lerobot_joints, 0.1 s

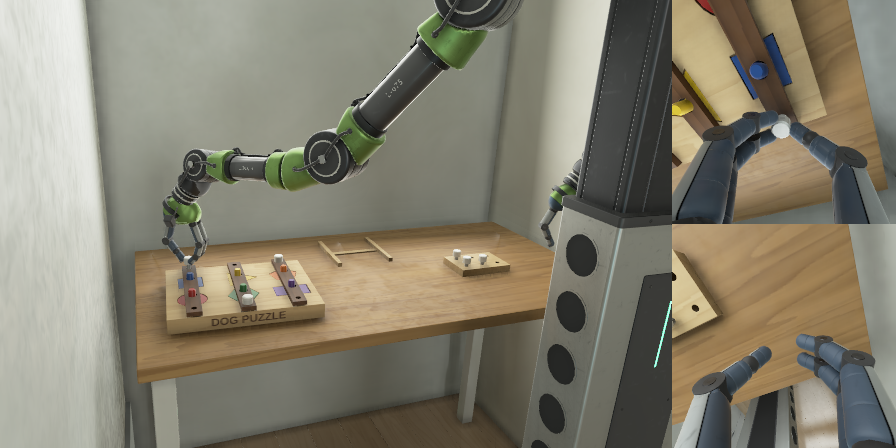R joints 24 -13 116 42 -105 93, 373 -275 103, 1 0 -100, -29 -96 0, 27, tips 0 -22 145, 12 21 146, -12 22 146. L joints 43 34 51 -13 -50 -156, 540 665 76, -1 -6 -100, 49 87 -5, 11, tips 0 14 144, 12 -15 146, -12 -15 146. Torso joints 716. Base. Camera -714 706 563, 90 -30 -31, -30 -95 4
{"right_j1.pos": 24.5, "right_j2.pos": -12.6, "right_j3.pos": 116.0, "right_j4.pos": 41.5, "right_j5.pos": -105.0, "right_j6.pos": 92.8, "right_grip.pos": 21, "right_thumb_x.pos": 0.0, "right_thumb_y.pos": -22.4, "right_thumb_z.pos": 145.2, "right_index_x.pos": 11.5, "right_index_y.pos": 21.5, "right_index_z.pos": 146.1, "right_middle_x.pos": -11.5, "right_middle_y.pos": 21.5, "right_middle_z.pos": 146.4, "left_j1.pos": 42.7, "left_j2.pos": 34.4, "left_j3.pos": 50.8, "left_j4.pos": -13.1, "left_j5.pos": -50.1, "left_j6.pos": -156.3, "left_grip.pos": 9, "left_thumb_x.pos": 0.0, "left_thumb_y.pos": 13.9, "left_thumb_z.pos": 144.2, "left_index_x.pos": 11.5, "left_index_y.pos": -14.7, "left_index_z.pos": 146.2, "left_middle_x.pos": -11.5, "left_middle_y.pos": -14.6, "left_middle_z.pos": 146.4, "t1.pos": 716.0, "forward.pos": 0.0, "left.pos": 0.0, "turn_left.pos": 0.0}

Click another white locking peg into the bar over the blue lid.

{"right_j1.pos": 24.3, "right_j2.pos": -12.5, "right_j3.pos": 116.0, "right_j4.pos": 41.5, "right_j5.pos": -104.9, "right_j6.pos": 93.0, "right_grip.pos": 21, "right_thumb_x.pos": 0.0, "right_thumb_y.pos": -22.5, "right_thumb_z.pos": 145.2, "right_index_x.pos": 11.5, "right_index_y.pos": 21.6, "right_index_z.pos": 146.0, "right_middle_x.pos": -11.5, "right_middle_y.pos": 21.5, "right_middle_z.pos": 146.4, "left_j1.pos": 42.7, "left_j2.pos": 35.3, "left_j3.pos": 46.2, "left_j4.pos": -13.8, "left_j5.pos": -46.6, "left_j6.pos": -155.1, "left_grip.pos": 0, "left_thumb_x.pos": 0.0, "left_thumb_y.pos": -0.9, "left_thumb_z.pos": 137.6, "left_index_x.pos": 11.5, "left_index_y.pos": -2.3, "left_index_z.pos": 141.8, "left_middle_x.pos": -11.5, "left_middle_y.pos": -1.9, "left_middle_z.pos": 141.8, "t1.pos": 715.7, "forward.pos": 0.0, "left.pos": 0.0, "turn_left.pos": 0.0}
